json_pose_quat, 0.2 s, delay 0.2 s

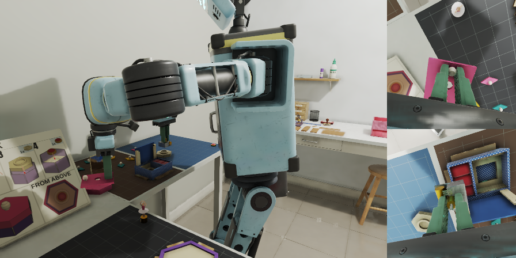R 309 -202 151, -1 0 -100, 58 81 -1, 13. L 410 268 186, 0 0 -100, -33 94 0, 12. Base. Camera 139 943 493, 3 -97 -25, -100 -3 -1
{"right": {"position": [0.309, -0.202, 0.151], "rotation": [0.003, -0.307, -0.952, 0.003], "gripper": 0.013}, "left": {"position": [0.410, 0.268, 0.186], "rotation": [0.002, -0.168, 0.986, 0.000], "gripper": 0.012}, "base": [0.000, 0.000, 0.000]}

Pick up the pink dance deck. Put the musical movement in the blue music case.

{"right": {"position": [0.360, -0.135, 0.124], "rotation": [0.001, -0.291, -0.957, 0.000], "gripper": 0.000}, "left": {"position": [0.410, 0.268, 0.185], "rotation": [0.002, -0.169, 0.986, -0.001], "gripper": 0.000}}
